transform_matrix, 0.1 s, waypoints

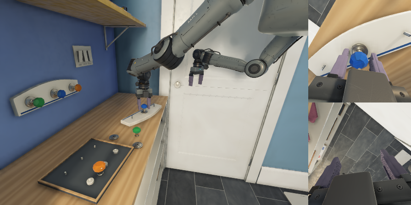R 542 -155 158, 0 0 -100, 0 -100 0, 94. L 563 279 53, 0 0 -100, 24 97 0, 49. Base. Camera -170 708 405, 77 -53 -35, -56 -83 2
right matrix: 1.000 0.000 0.000 0.542 0.000 -1.000 0.000 -0.155 0.000 0.000 -1.000 0.158; gripper: 0.094
left matrix: -0.971 0.241 -0.005 0.563 0.241 0.971 0.000 0.279 0.004 -0.001 -1.000 0.053; gripper: 0.049
base: 0.000 0.000 0.000

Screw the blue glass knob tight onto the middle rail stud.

left matrix: -0.832 -0.554 0.001 0.563 -0.554 0.832 0.002 0.279 -0.002 0.001 -1.000 0.052
